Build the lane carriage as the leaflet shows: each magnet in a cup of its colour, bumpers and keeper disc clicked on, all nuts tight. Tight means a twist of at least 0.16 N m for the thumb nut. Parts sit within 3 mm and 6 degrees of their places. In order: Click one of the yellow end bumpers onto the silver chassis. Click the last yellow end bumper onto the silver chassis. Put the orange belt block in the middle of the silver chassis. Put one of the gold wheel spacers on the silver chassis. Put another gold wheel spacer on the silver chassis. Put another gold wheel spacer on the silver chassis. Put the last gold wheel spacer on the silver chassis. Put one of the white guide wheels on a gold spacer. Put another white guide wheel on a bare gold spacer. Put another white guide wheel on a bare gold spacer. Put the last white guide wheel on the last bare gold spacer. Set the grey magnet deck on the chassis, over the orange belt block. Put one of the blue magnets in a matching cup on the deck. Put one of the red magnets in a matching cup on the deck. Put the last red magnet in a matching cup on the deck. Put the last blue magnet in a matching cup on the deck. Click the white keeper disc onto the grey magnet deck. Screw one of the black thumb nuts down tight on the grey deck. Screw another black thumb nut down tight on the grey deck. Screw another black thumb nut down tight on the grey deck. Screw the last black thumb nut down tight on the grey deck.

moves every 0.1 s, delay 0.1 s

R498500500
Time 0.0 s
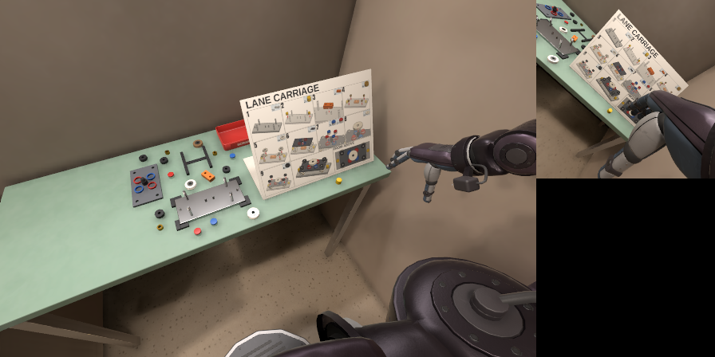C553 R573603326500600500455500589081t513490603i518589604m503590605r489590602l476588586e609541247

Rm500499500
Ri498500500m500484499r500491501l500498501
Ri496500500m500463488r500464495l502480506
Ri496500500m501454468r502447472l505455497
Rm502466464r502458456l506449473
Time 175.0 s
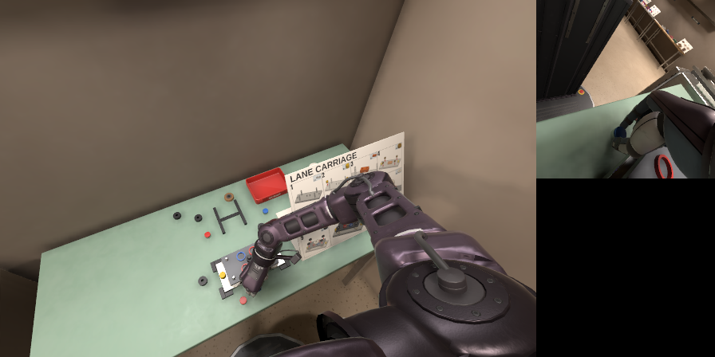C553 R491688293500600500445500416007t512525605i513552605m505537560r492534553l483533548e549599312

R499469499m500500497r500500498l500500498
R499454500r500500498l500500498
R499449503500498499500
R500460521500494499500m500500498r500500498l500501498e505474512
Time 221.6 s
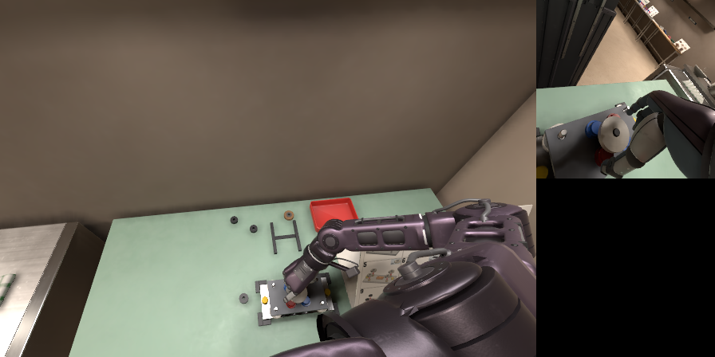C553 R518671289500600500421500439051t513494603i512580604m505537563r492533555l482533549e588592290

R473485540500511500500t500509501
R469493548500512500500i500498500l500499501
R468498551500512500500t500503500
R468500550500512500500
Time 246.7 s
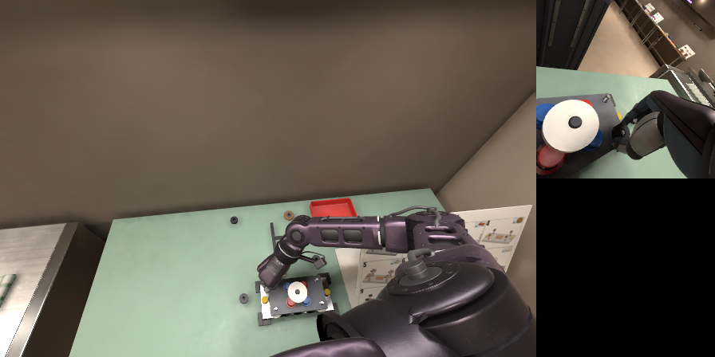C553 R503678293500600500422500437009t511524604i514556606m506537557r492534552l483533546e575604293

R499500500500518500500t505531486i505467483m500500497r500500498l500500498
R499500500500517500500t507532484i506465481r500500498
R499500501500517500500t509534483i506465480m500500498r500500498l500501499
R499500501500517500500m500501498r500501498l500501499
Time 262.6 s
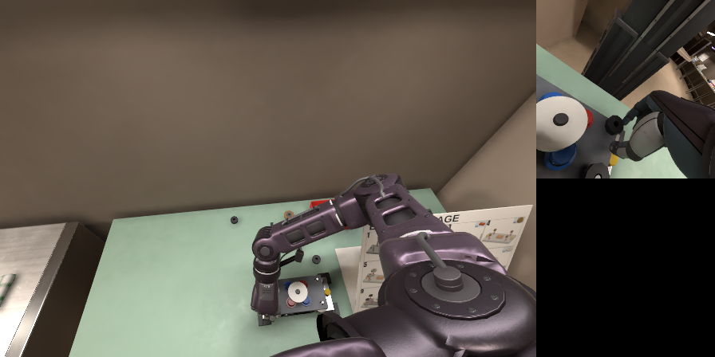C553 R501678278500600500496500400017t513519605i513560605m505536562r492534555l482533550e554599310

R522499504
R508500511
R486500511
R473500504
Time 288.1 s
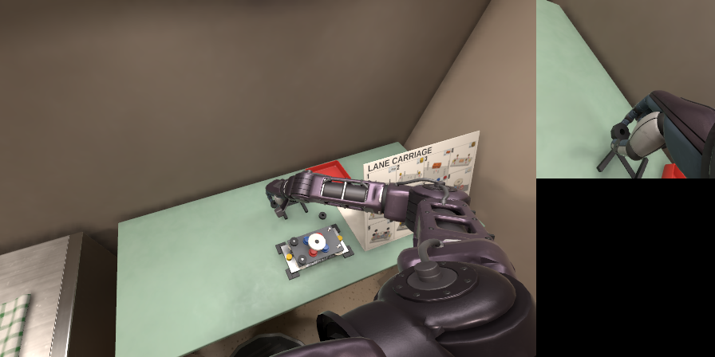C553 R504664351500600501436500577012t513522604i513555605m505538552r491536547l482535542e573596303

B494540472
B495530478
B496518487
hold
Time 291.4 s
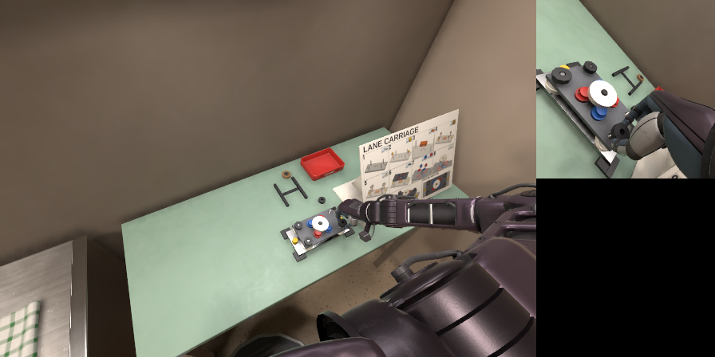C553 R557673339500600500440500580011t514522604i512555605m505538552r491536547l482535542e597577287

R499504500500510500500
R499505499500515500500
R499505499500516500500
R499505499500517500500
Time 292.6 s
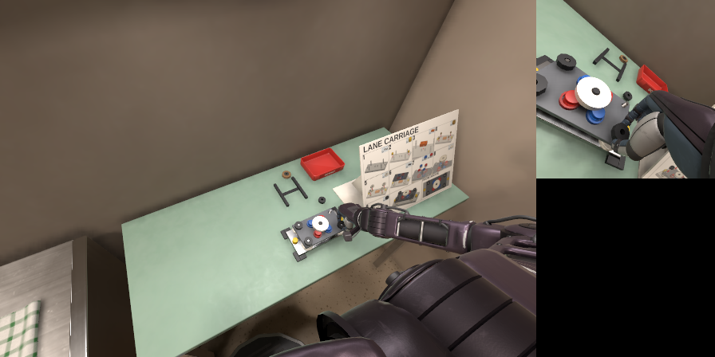C553 R558677339500600500471500596012t512522604i513555605m505538552r491536547l482535542e597588279

R510501505t500499500i500501500
R505501508t498497500i500503500
R488500503
R475499494i500503500m500499504r500499503l501498502
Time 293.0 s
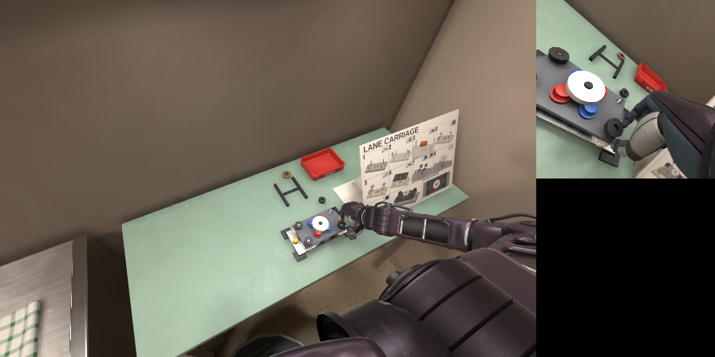C553 R560677341500600500471500596014t513520604i513557605m505538552r491536547l482535542e596588280

R478499486t501500500i500502500m500499505
R493499485t505503500r500499503e503498495
R514500493m500500503r500498503l500500501
R526500504t501501500r500498503l500500503
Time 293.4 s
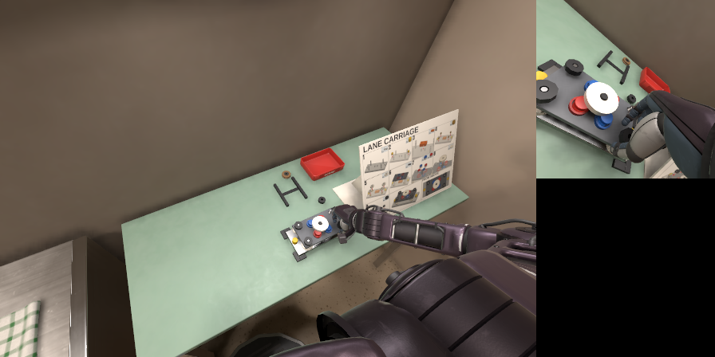C553 R554677337500600500472500596017t512519604i513559605m505537557r491535550l482533544e597589278

R520500512m500500503l500500503
R504500513i500496499m500500503r500500502l500500503
R484499507500500500500i500499500m500500502l500500502
R473499496m500500502r500500502
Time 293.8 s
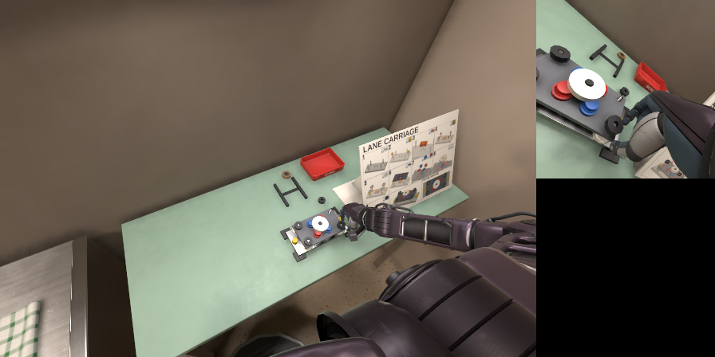C553 R560677340500600500471500596016t513519604i513560605m505536560r492533553l482533547e597586280

R479499487l500500501
R494500485r500500501l501500501
R514500493
R525500504
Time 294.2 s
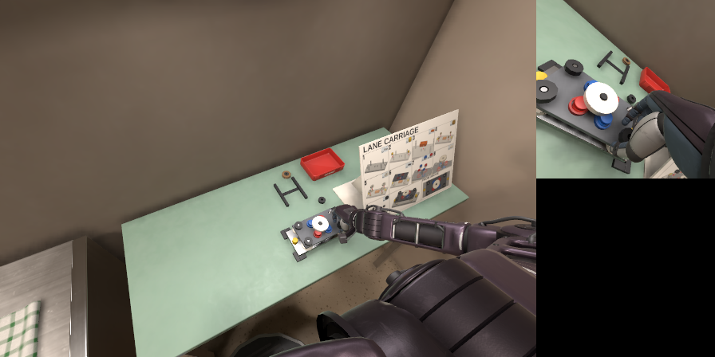C553 R555677337500600500471500596016t513519604i513560605m505536562r492533555l482533549e597588278

R519500512l500500501
R504500514i500496499
R484499507
R473499496
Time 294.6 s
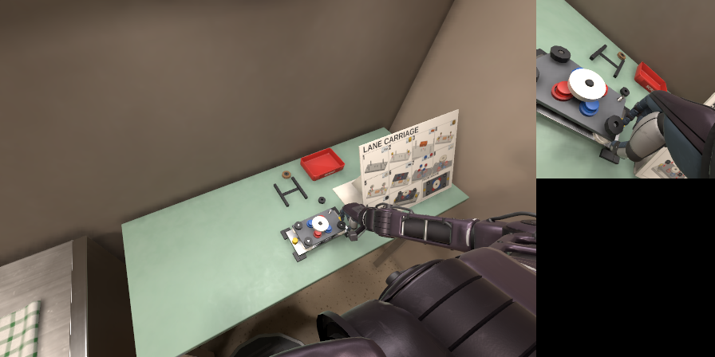C553 R560677340500600500471500596016t513519604i513560605m505536562r492533555l482533550e597586280

R479499487
R494499485
R514500493
R525500504
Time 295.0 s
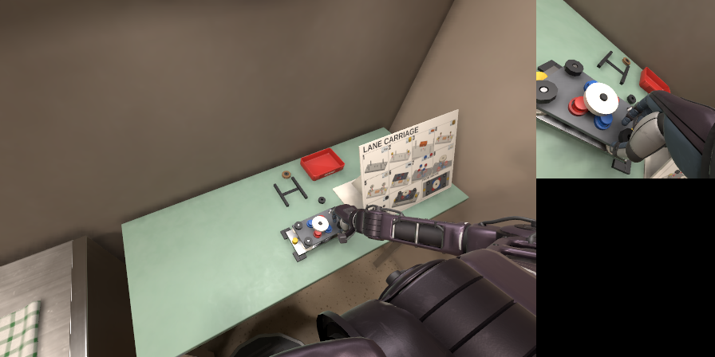C553 R555677337500600500471500596016t513519604i513559605m505536562r492533555l482533550e597588278

R520500512i499499500
R505501513
R485500506
R473499496
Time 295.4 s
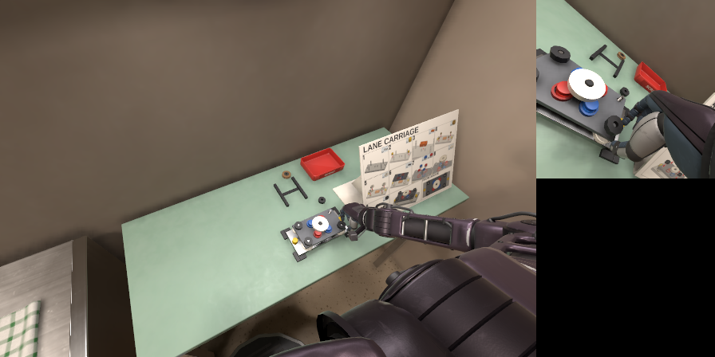C553 R561677340500600500471500596016t513519604i512560605m505536562r492533555l482533550e597586280

R479499488
R494499486
R514500493
R525500504
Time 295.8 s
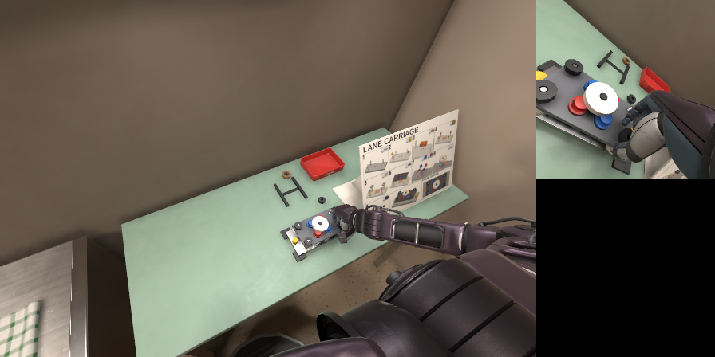C553 R555677337500600500471500596016t513519604i512560605m505536562r492533555l482533550e597588278

R520500512
R504500513i500496500
R484499506i500499500e495503508
R473499496
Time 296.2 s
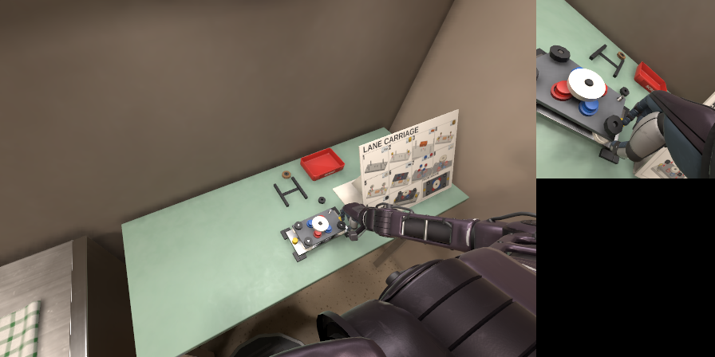C553 R561677340500600500471500596016t513519604i512560605m505536562r492533555l482533550e597586280

R479499488
R493499486
R514500493
R526500503
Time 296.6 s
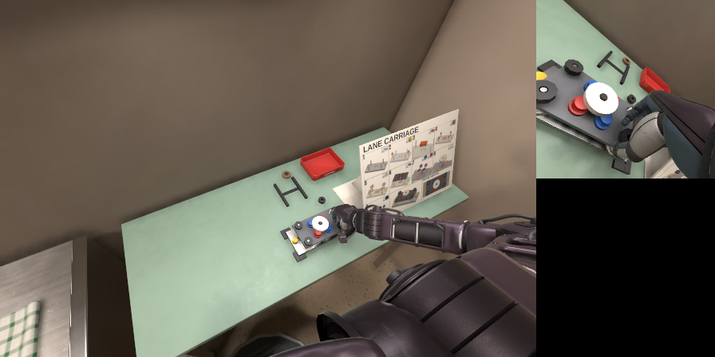C553 R555677337500600500471500596016t513519604i512559605m505536562r492533555l482533550e597587279

R520500512
R504500514
R484499506
R473499495
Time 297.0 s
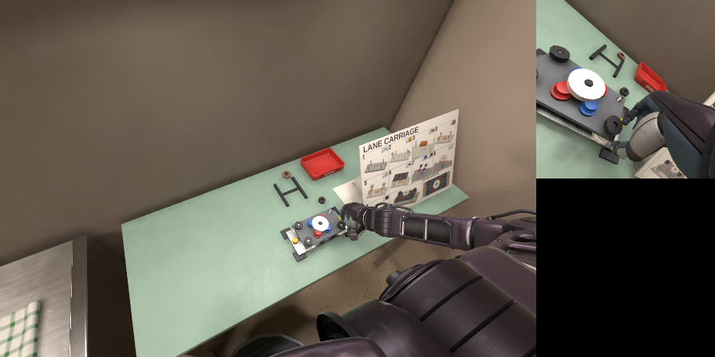C553 R561677341500600500471500596016t513519604i512560605m505536562r492533555l482533550e597586281

R479499487
R494499486
R514500493
R525500504
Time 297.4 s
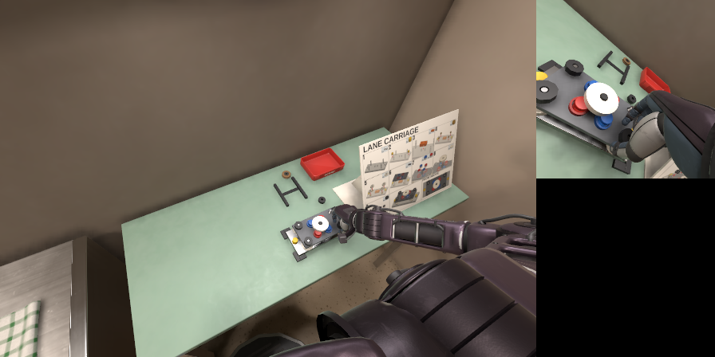C553 R554677337500600500471500596017t512519604i512560605m505536562r492533555l482533550e597588279

R520501512
R505500513i500496499
R484499506i500498500
R473499496
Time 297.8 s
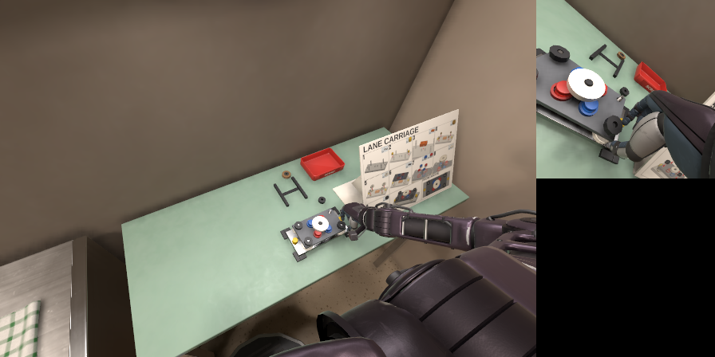C553 R560677341500600500471500596016t513519604i513559605m505536562r492533555l482533550e596586281

R479499487
R493499485
R514500493
R526500504
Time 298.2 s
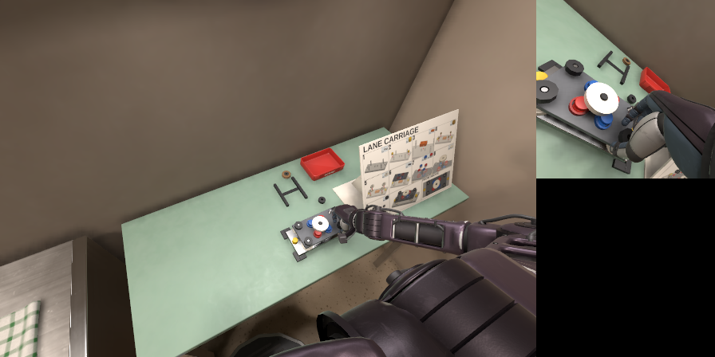C553 R554677337500600500471500596016t512519604i513559605m505536562r492533555l482533550e597588279

R520501512i500499500
R505500514
R485499507
R473499496e495507503
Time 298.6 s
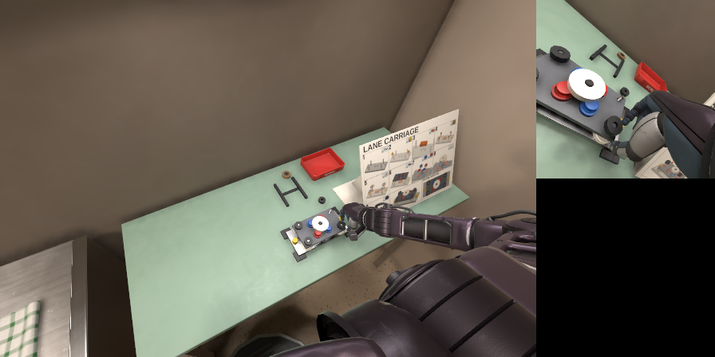C553 R560677341500600500471500596016t513519604i513559606m505536562r492533555l482533550e596586281

R478499487
R493499485
R514500493
R525500503
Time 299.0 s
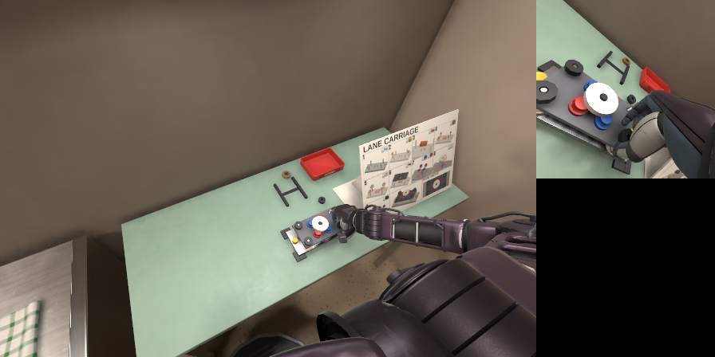C553 R555677337500600500471500596016t513519604i513559606m505536562r492533555l482533550e597586280

R520500512
R505500514i499496499
R485500507
R473500496i500500499
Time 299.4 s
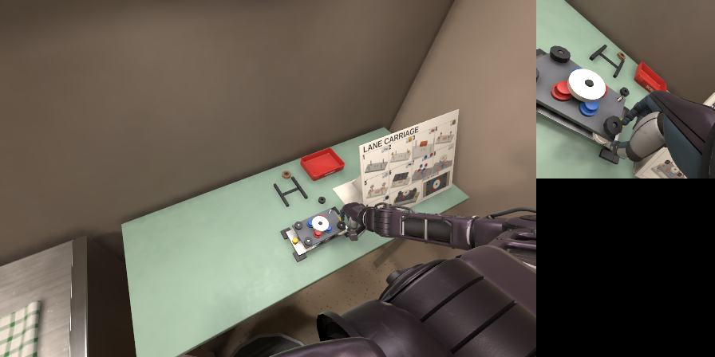C553 R561677340500600500471500596016t513519604i513559606m505536562r492533555l482533550e597585281

R479499487i500501500
R491499485
R500500489
R501500495
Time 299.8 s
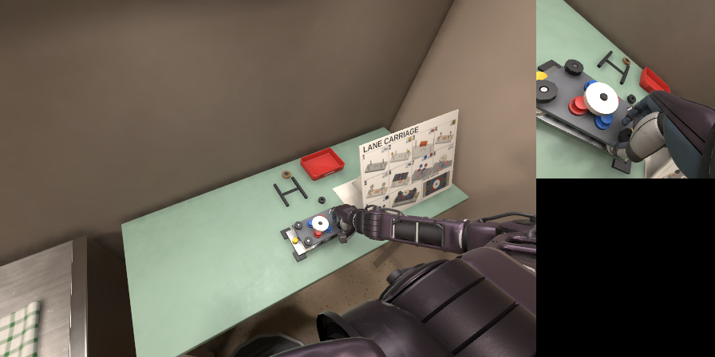C553 R554677337500600500471500596017t512519604i513560605m505536562r492533555l482533550e597587280

hold
hold
R513500504
R524500508
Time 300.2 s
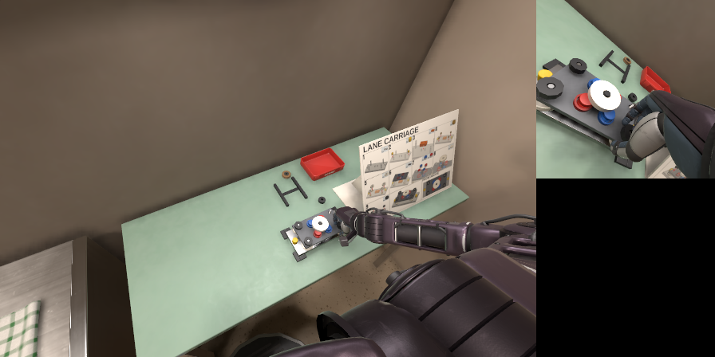C553 R554677336500600500471500596016t513519604i513560605m505536562r492533555l482533550e597587279

R520500513
R505500514i500496500
R485499507i500498500
R473499496i500499500
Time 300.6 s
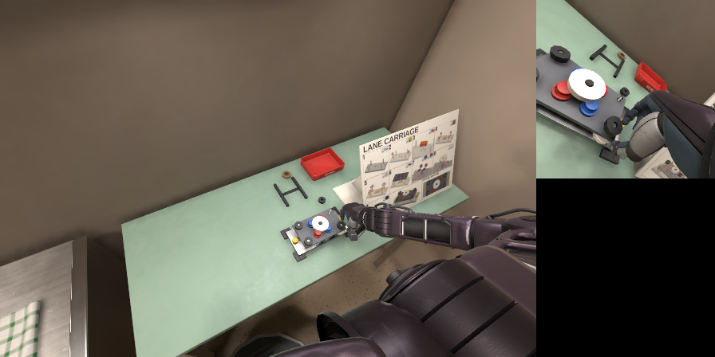C553 R561677341500600500471500596016t513519604i513560605m505536562r492533555l482533550e597585281

R479499487
R493499485
R514500493
R526500504
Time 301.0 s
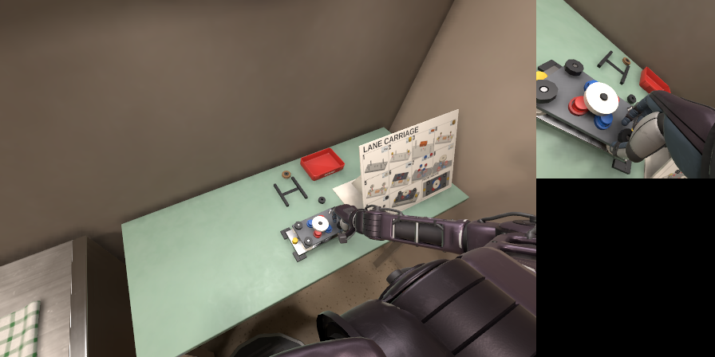C553 R555677337500600500471500596016t513519604i513559605m505536562r492533555l482533550e597587280

R520500512
R505500513
R484499506
R472499496e495507503
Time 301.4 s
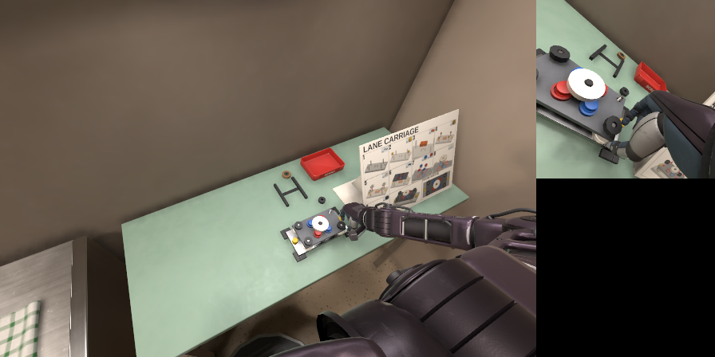C553 R561677340500600500471500596016t513519604i513560605m505536562r492533555l482533550e597585281

R479499488
R494499486
R514500493
R525500503
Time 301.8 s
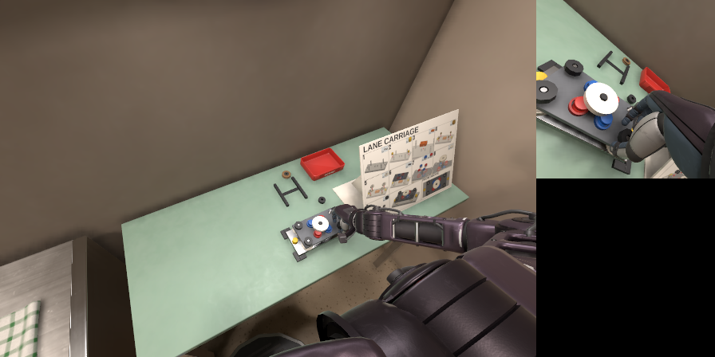C553 R555677337500600500471500596016t513519604i513560605m505536562r492533555l482533550e597586280

R520500512
R505500514
R485499507
R473499496
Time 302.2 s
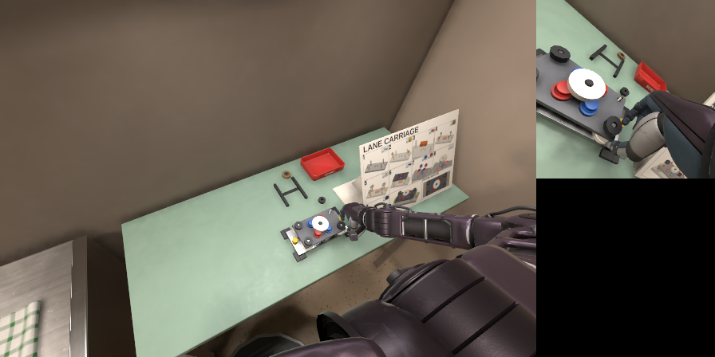C553 R561677340500600500471500596016t513519604i513560605m505536562r492533555l482533550e597585282

R479499487
R493499485
R514500493
R525500504
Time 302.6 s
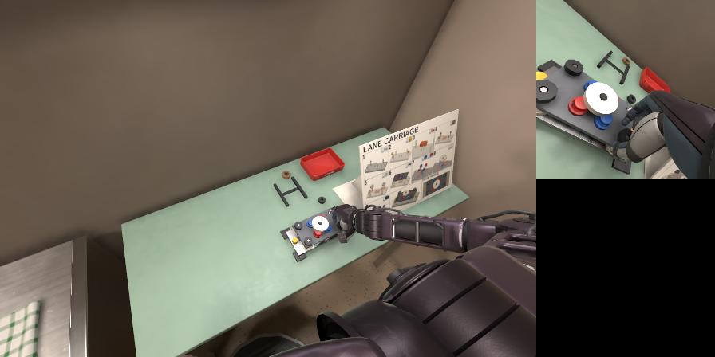C553 R554677337500600500471500596016t512519604i513560605m505536562r492533555l482533550e597587281

R520500512
R505500514
R485499506
R473499496
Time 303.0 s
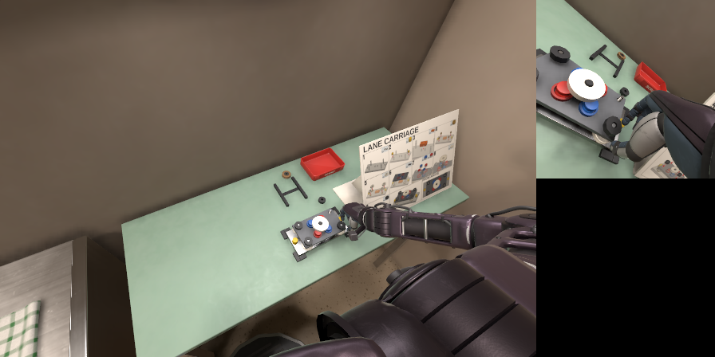C553 R561677340500600500471500596016t513519604i513560605m505536562r492533555l482533550e597585282

R479500487
R493499486
R514500493
R525500504
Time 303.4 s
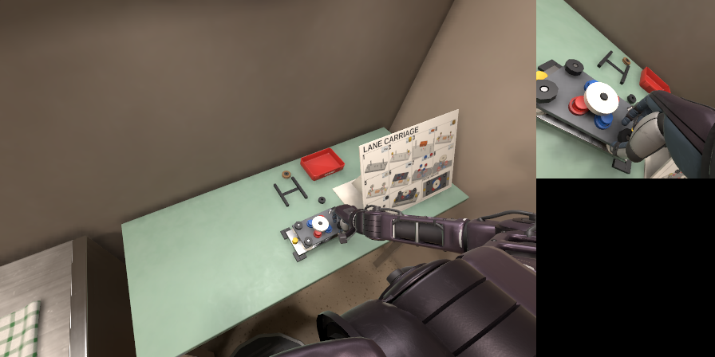C553 R554677337500600500471500596016t512519604i513560605m505536562r492533555l482533550e597587281

R520500512
R505500514
R485499506
R473499496e495507503
